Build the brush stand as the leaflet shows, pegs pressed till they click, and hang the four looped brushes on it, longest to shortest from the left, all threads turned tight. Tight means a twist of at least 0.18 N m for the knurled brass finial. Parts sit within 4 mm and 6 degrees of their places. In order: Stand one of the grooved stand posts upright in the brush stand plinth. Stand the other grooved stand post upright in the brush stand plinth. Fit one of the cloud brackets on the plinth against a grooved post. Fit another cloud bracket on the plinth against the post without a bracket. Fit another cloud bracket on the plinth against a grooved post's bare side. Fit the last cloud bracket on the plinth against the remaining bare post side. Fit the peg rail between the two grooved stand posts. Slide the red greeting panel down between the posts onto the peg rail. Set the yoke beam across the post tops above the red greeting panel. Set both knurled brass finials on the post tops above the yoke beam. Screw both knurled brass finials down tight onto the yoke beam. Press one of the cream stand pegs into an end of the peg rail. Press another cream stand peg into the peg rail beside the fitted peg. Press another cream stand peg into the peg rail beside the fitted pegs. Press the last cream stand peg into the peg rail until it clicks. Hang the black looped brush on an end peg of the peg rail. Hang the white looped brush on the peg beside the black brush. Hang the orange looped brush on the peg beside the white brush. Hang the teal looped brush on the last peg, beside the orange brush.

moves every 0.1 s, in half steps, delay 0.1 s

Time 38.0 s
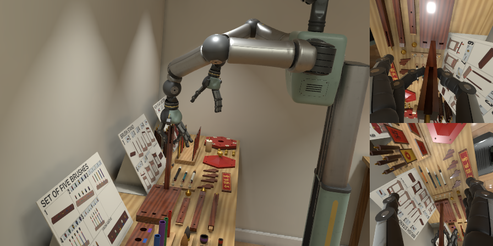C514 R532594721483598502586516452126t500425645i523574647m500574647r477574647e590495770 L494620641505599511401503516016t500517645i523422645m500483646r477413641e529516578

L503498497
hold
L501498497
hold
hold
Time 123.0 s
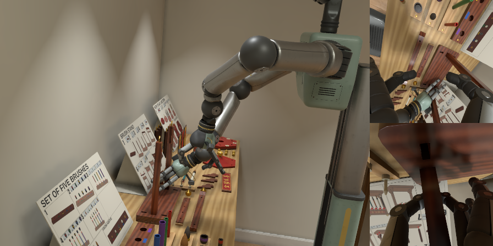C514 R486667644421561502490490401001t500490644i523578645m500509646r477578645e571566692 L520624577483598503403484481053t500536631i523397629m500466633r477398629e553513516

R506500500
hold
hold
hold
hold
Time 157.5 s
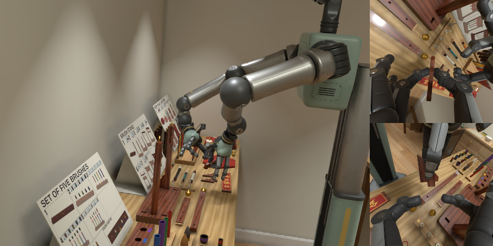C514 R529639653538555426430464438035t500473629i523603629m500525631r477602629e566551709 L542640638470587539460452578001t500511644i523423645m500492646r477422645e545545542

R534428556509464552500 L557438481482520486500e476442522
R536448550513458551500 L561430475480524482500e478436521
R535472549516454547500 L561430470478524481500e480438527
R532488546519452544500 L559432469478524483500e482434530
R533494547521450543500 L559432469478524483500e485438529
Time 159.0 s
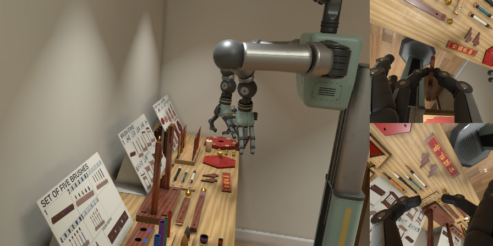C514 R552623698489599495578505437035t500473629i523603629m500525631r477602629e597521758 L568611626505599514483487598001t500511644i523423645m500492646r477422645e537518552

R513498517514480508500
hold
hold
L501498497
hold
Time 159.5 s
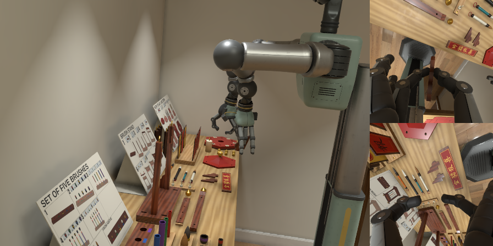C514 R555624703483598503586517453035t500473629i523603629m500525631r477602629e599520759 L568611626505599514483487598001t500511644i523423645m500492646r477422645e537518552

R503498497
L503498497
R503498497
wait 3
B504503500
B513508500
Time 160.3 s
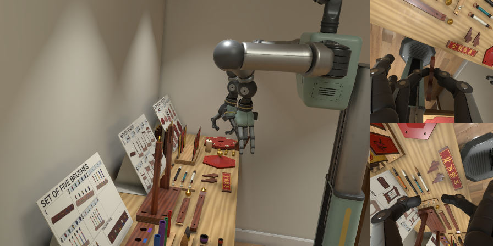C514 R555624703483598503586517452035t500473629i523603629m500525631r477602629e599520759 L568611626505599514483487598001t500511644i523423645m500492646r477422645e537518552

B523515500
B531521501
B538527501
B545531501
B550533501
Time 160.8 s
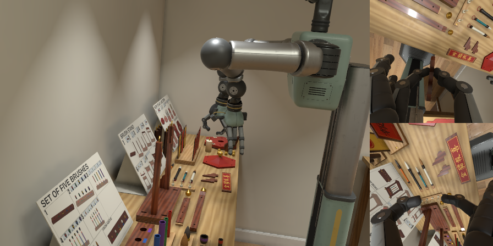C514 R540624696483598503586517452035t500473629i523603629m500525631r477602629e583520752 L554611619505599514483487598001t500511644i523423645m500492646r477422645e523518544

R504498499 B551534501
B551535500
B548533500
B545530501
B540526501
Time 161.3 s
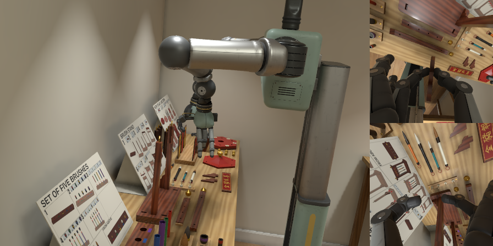C514 R510624682483598503587516453035t500473629i523603629m500525631r477602629e554520738 L523611605505599514483487598001t500511644i523423645m500492646r477422645e493518531

B533522501
B524517501
B515510500
hold
hold
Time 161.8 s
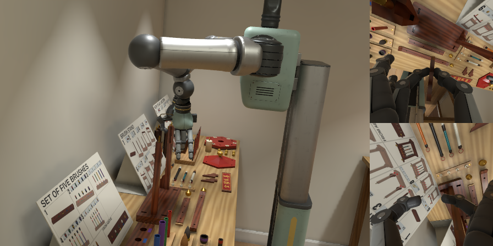C514 R492624673483599503587516453035t500473629i523603629m500525631r477602629e536520730 L506611596505599515483486598001t500511644i523423645m500492646r477422645e476518523

hold
hold
hold
hold
hold
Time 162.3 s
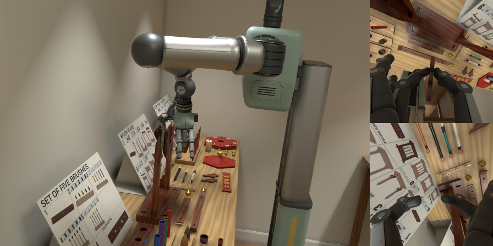C514 R493624674483598503587517453035t500473629i523603629m500525631r477602629e536520730 L507611598505599514483487598001t500511644i523423645m500492646r477422645e476518523

hold
hold
hold
L495474498499502498500
L483444496496506495500
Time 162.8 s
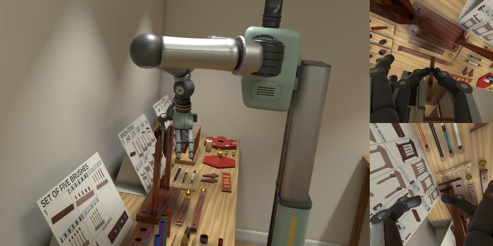C514 R493624674483598503587517453035t500473629i523603629m500525631r477602629e536520730 L507611597505599514483487598001t500511644i523423645m500492646r477422645e476518523

L472418494495508491500m500538473e507424489
L460406491493512488500e514406491
L436424488488522479500e514410503
L411456486483530472500e508434533
L403500487484530470500e500460562
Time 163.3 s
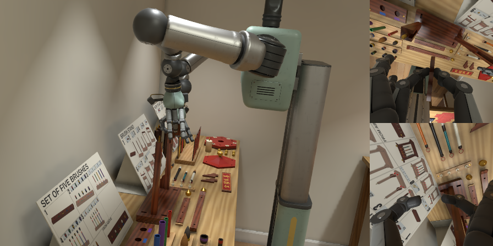C514 R493624673483598503587517453035t500473629i523603629m500525631r477602629e536520730 L497592595516598507492494600001t500511644i523423645m500492646r477422645e478499521

L415548489487526471500e492492586
L441584492491518482500
L473604495495508493500
L491614493499504496500e486586535
L495612493499504498500e489582534
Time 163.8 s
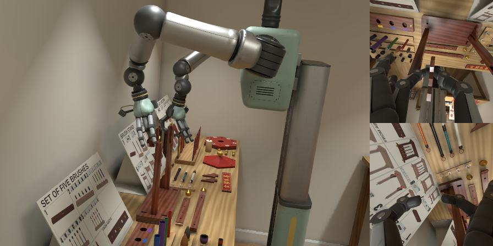C514 R492624674483598503587516453035t500473629i523603629m500525631r477602629e536520730 L478606593537593492512504599001t500511644i523423645m500492646r477422645e476501538

L493616494499504498500
L490614497499504498500
L490612497499502498500
L490608497499502498500e514594542
L492592497499504498500e518588542
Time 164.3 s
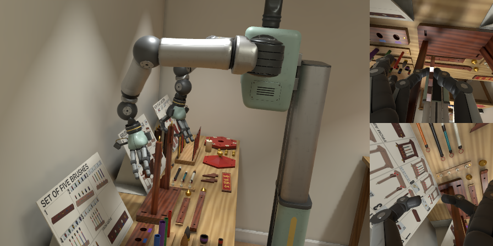C514 R493624674483598503587517453035t500473629i523603629m500525631r477602629e536520730 L475637592540591489515505599001t500511644i523423645m500492646r477422645e475523549

L497568497e517566534
L499536498e512536519
hold
hold
hold
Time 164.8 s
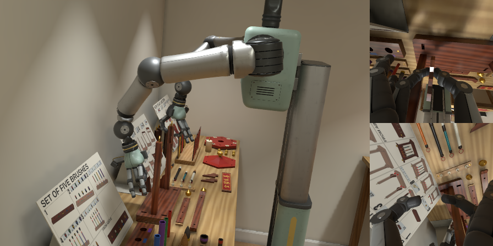C514 R493624674483598503587517453035t500473629i523603629m500525631r477602629e536520730 L474652592541590488517505598001t500511644i523423645m500492646r477422645e479537555

L503506492
L504514483
L504522477
L505528474e507532491
L506530472e507536489
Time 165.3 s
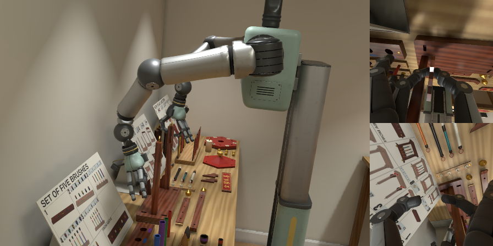C514 R493624674483598503587516453035t500473629i523603629m500525631r477602629e536520730 L474655590541590488517505598001t500511644i523423645m500492646r477422645e479539554

L508530471
L504524477
L504518481
L503508490
hold
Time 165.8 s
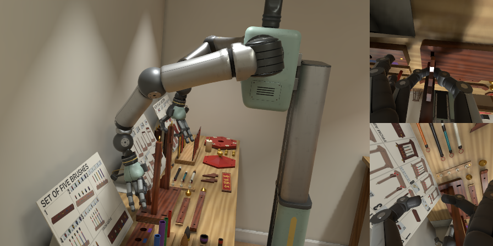C514 R493624674483598503587517453035t500473629i523603629m500525631r477602629e536520730 L475663584541591488517505598001t500511644i523423645m500492646r477422645e480545551

hold
hold
L507500497498500501500
L511502500
L511502500
L508500499499498498500
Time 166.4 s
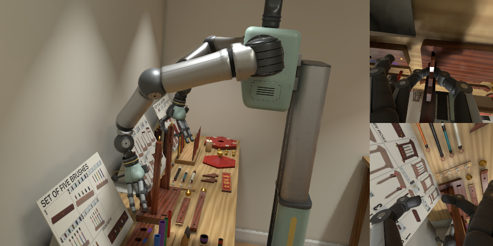C514 R493624674483598503587517453035t500473629i523603629m500525631r477602629e536520730 L476664584541591488517506598001t500511644i523423645m500492646r477422645e480545551

L506502498
hold
L506502498
hold
L505502496
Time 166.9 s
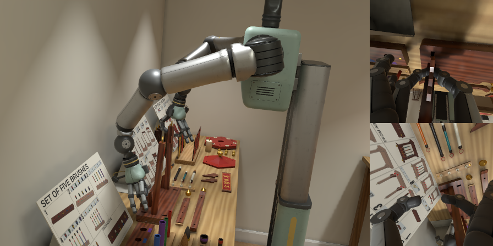C514 R492624674483598503587516453035t500473629i523603629m500525631r477602629e536520730 L476664584541590488516506598001t500511644i523423645m500492646r477422645e481546551

hold
L505500496
L504498494
L504500494
L503502492
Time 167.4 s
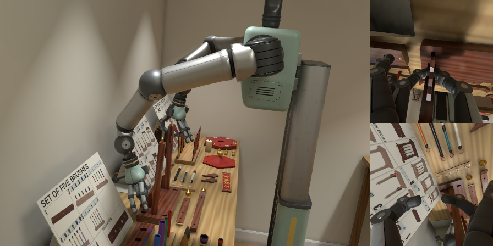C514 R493624674483598503587517453035t500473629i523603629m500525631r477602629e536520730 L476665584541590488516506598001t500511644i523423645m500492646r477422645e481546551

hold
L503500492
L504502494
L506502498
L504502500
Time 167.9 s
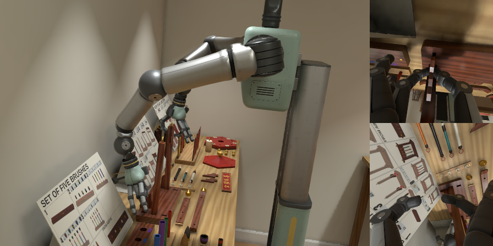C514 R493624674483598503587517453035t500473629i523603629m500525631r477602629e536520730 L476665583541590488516506599001t500511644i523423645m500492646r477422645e481547551

L504500500
L505500502
L503500503
L501502502
L499502498
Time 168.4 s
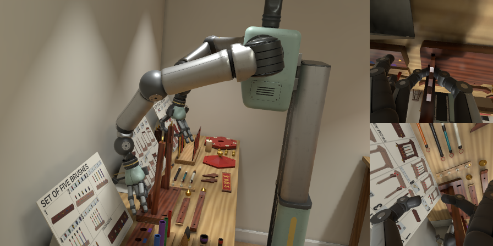C514 R493624674483598503587517453035t500473629i523603629m500525631r477602629e536520730 L476666584541590487516506598001t500511644i523423645m500492646r477422645e481547552

L497500497
L496502495
L493502494
L493500494
hold
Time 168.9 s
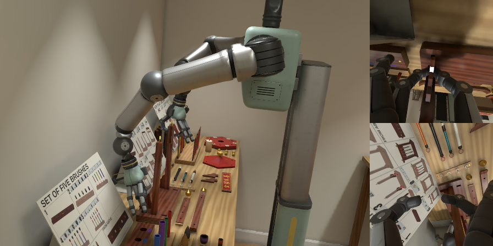C514 R493624674483598503587517453035t500473629i523603629m500525631r477602629e536520730 L475666584542590488516506598001t500511644i523423645m500492646r477422645e482548554

L499500498
L503500501
L504500500
L508500499
L507500497
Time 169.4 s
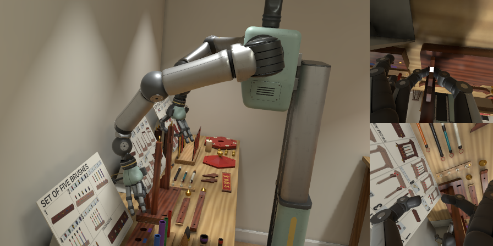C514 R493624674483598503587517453035t500473629i523603629m500525631r477602629e536520730 L475666584542590487516506598001t500511644i523423645m500492646r477422645e482548554

L507500495
L507500495
L507502495
L507502497
L507502497
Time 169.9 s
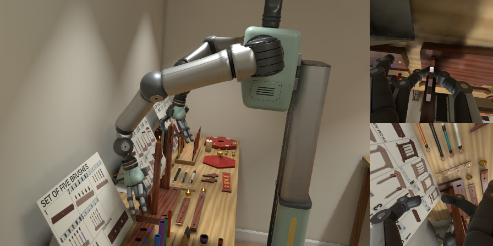C514 R493624674483598503587517453035t500473629i523603629m500525631r477602629e536520730 L476667583541590487516506598001t500511644i523423645m500492646r477422645e481548553

hold
hold
L507502495
hold
L506502493
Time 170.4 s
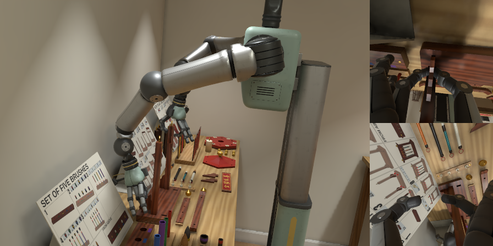C514 R493624674483598503587517453035t500473629i523603629m500525631r477602629e536520730 L476667583541590487516506598001t500511644i523423645m500492646r477422645e481548552

L505500496
L502502499
L498502501
L498500501
L498500501
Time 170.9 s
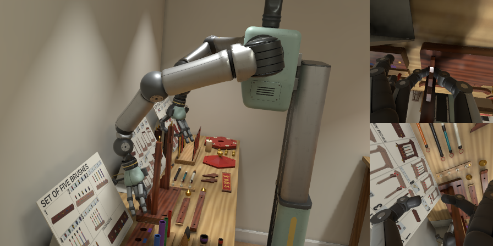C514 R493624674483598503587517453035t500473629i523603629m500525631r477602629e536520730 L475667584541590488516506598001t500511644i523423645m500492646r477422645e482548553

L498500501
L497500499
hold
L503500497
L507500495
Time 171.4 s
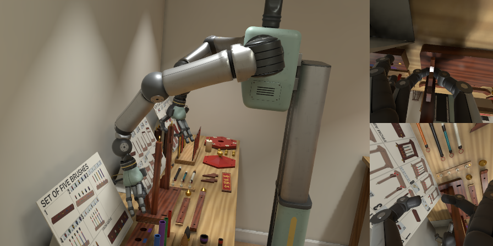C514 R493624674483598503587517453035t500473629i523603629m500525631r477602629e536520730 L474667584542590487516506598001t500511644i523423645m500492646r477422645e482549555

L509500496
L509500496
L510502498
L510502498
L509502496
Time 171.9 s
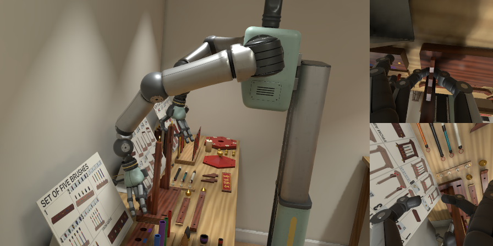C514 R492624674483598503587517453035t500473629i523603629m500525631r477602629e536520730 L476668584541590487516506598001t500511644i523423645m500492646r477422645e482549553

L509500496502500499500
L507500497
hold
hold
hold
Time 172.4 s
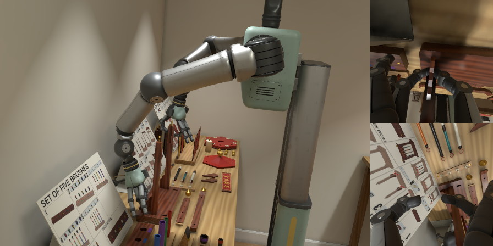C514 R493624674483598503587517453035t500473629i523603629m500525631r477602629e536520730 L476668583541590488516506598001t500511644i523423645m500492646r477422645e482549552

L506504498
L506508498
L506510498e511522511
L506510498e512524510
hold
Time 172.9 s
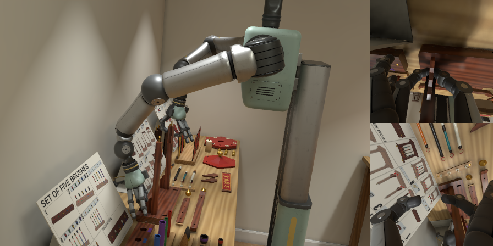C514 R493624674483598503587517453035t500473629i523603629m500525631r477602629e536520730 L476670584541590488516506598001t500511644i523423645m500492646r477422645e482550553

hold
L503498497
hold
hold
hold
hold
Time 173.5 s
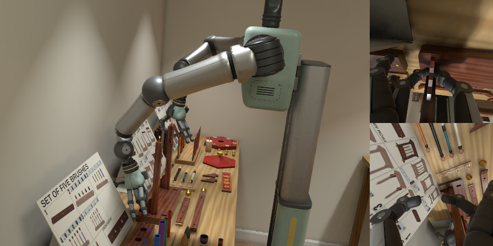C514 R493624674483598503587517453035t500473629i523603629m500525631r477602629e536520730 L476670583541590488516506598001t500511644i523423645m500492646r477422645e483552553

hold
L506500498t500487494m500522488
Lt500499500m500501500
Lt500501500m500499500
Lt500501500
hold
Lt500501499i500498499m500500499r500498499
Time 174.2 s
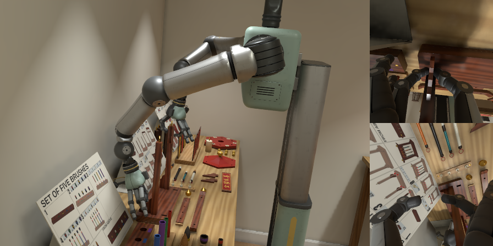C514 R493624674483598503587517453035t500473629i523603629m500525631r477602629e536520730 L477670584541590488516506598006t500513645i523423645m500489647r477422645e483552553

Lt500505499i500495498m500495499r500495498
Lt500510500i500485493m500491499r500486492
Li500485492r500485491
Lt500505501i500484490m500495500r500487491
Lt500500501i500489492m500499501r500488491
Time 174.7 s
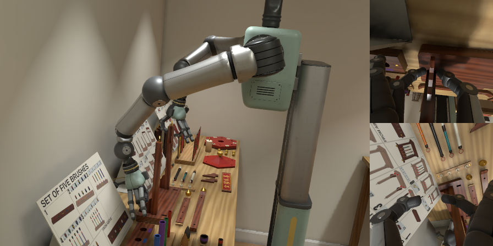C514 R493624674483598503587517453035t500473629i523603629m500525631r477602629e536520730 L477670583541590488516506598021t500521644i523409638m500482646r477409638e483552553

Li500491493r500491493
Li500495495
Lt500499500r500496497
L501490497i500498498
L501474497i500498498
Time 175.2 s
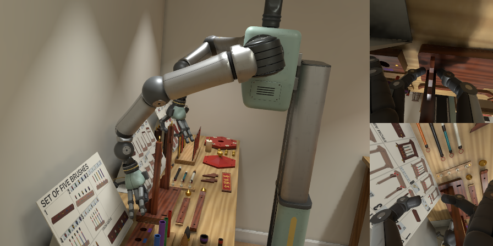C514 R493624674483598503587517453035t500473629i523603629m500525631r477602629e536520730 L477670583541590488516506598020t500520645i523401633m500482647r477398630e483552553

L499458498
L499444496
L490436497
L479434501500498500500i500497498
L477420502496492501500
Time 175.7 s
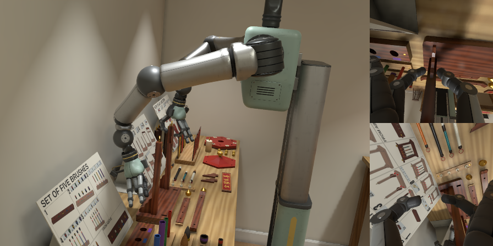C514 R493624673483598503587517453035t500473629i523603629m500525631r477602629e536520730 L474657583541590488516506599020t500520645i523402633m500482647r477398629e479543548

L487398501494486507500i500496496
L496384491493476511500i500497497e481412443
L498382473492466514500e486406428
L492406452489454517500e496422420
L487442432488444519500e507448410
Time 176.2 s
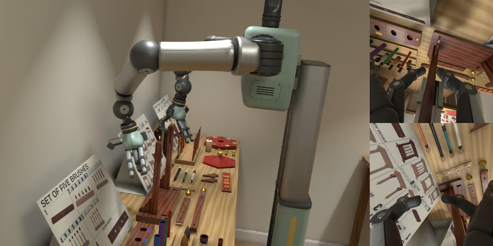C514 R493624674483598503587516453035t500473629i523603629m500525631r477602629e536520730 L471629581534594491493512599020t500520645i523398629m500482647r477398629e475523534

L482472419490438523500
L479490412491436522500
L479496412491436522500
L481498409491434522500
L479498412496434523500
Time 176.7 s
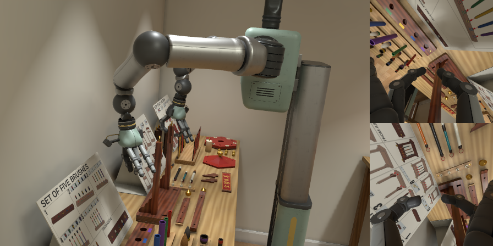C514 R492624673483598503587517453035t500473629i523603629m500525631r477602629e536521730 L465624559517599497436513576020t500520645i523398629m500482647r477398629e481516507

L479500412500434522500
L481500411501434521500
L481498411503434520500
L481498409505432519500
L479500412508434521500
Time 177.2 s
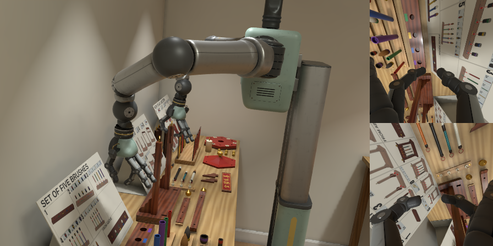C514 R493624673483598503587517453035t500473629i523603629m500525631r477602629e536521730 L459624535498600502403497523020t500520645i523398629m500482647r477398629e496518482

L483500421507442519500
L487498438505454513500
L492498462504470509500
L496498484500486506500
hold
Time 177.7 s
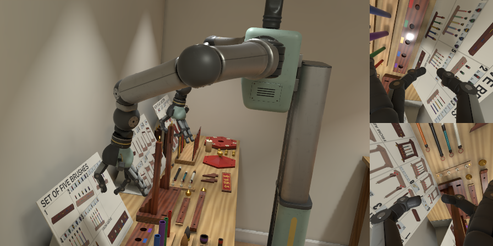C514 R493623673483598503587517453035t500473629i523603629m500525631r477602629e536521730 L455624518483599503403484480020t500520645i523398629m500482647r477398629e511520468

hold
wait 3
L503498501
hold
hold
hold
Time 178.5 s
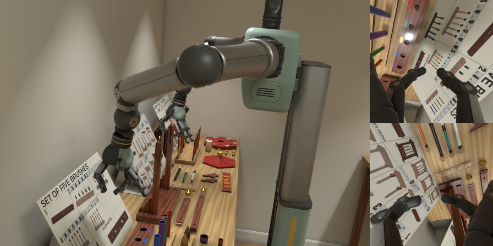C514 R493624673483598503587517453035t500473629i523603629m500525631r477602629e536521730 L454624518483599503403484480020t500520645i523398629m500482647r477398629e511520468

B499496500
B496484500
B491469500
B488458501
B487454501
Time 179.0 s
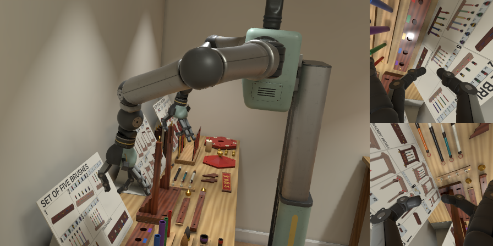C514 R496623680483599504587517453035t500473629i523603629m500525631r477602629e539521737 L458625525483599503403484480020t500520645i523398629m500482647r477398629e514520474

B488456500
B491467500
B496483500
hold
L496508482
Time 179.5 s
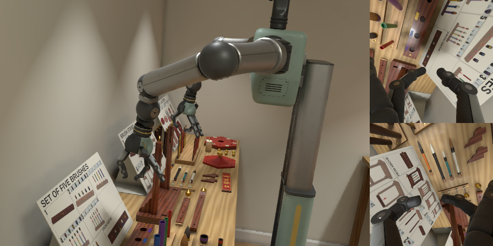C514 R504624699483598502587516453035t500473629i523603629m500525631r477602629e547521755 L466623545483598502403483480020t500520645i523398629m500482647r477398629e522520492

hold
hold
hold
hold
hold
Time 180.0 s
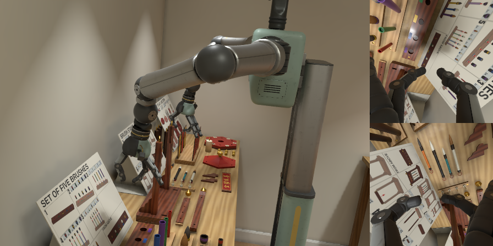C514 R503623697483598503587517453035t500473629i523603629m500525631r477602629e547521754 L466624543483598503403484480020t500520645i523398629m500482647r477398629e522520491

hold
hold
R515508499502486499500m500499500
R533518507505468496500t500501500m500498499r500500501
R549528511506452493500t500503499i500497502m500495498r500497503
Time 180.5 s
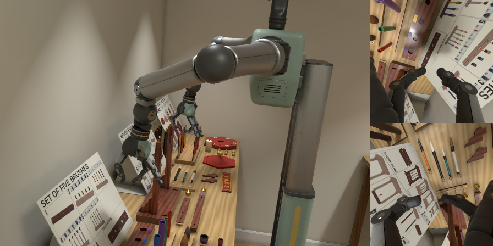C514 R505625697484599503590516460034t500473629i523603629m500525631r477602629e547521755 L465624542483599503403484480020t500520645i523398629m500482647r477398629e522520492

R558536512508440493500t500501500i500499500m500499500r500500501
R564542512508436493500i500500499
R562542511508434493500i500502498r500501499e520514507
R559540510508436493500r500501499e515512505
R561540509508434493500i500500501e518516508
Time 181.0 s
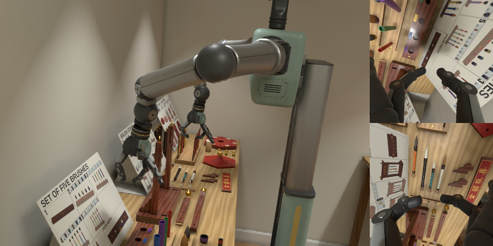C514 R520635701489599503598510516032t500474629i523602629m500523630r477601631e553525757 L465624543483598503403484480020t500520645i523398629m500482647r477398629e522520492

R562540511506434493500i500501500e529524508
R560538512506436493500e532526511
R563538513503436492500e533524507
R562540511503436492500e534528506
R560542512503434492500e533526507
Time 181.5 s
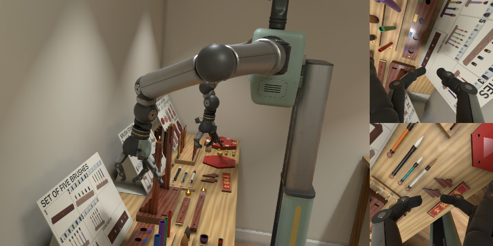C514 R537646704495600504572501570032t500474629i523603629m500523630r477601630e561531760 L465624543483599503403484480020t500520645i523398629m500482647r477398629e522520492

R562542511503432492500e527522505
R559542510503434492500e530524506
R557546510503438492500
R541556508502456495500
R522560502499478498500
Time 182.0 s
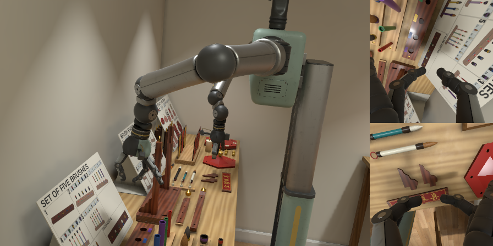C514 R552659707500600506521494598032t500474629i523603629m500523630r477601630e568538761 L465624543483599503403484480020t500520645i523398629m500482647r477398629e522520492

R511554500499490498500
R503540501
R500520500
R502504499
hold
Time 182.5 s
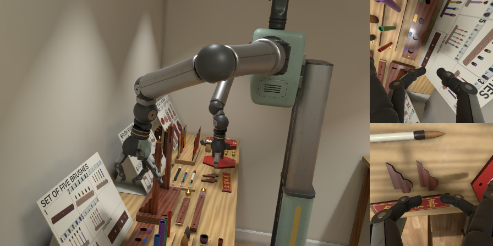C514 R554670707501600506514494599032t500474629i523603629m500523630r477601630e566544758 L465624543483599503403484480020t500520645i523398629m500482647r477398629e522520492

hold
hold
hold
R501500502
hold
hold
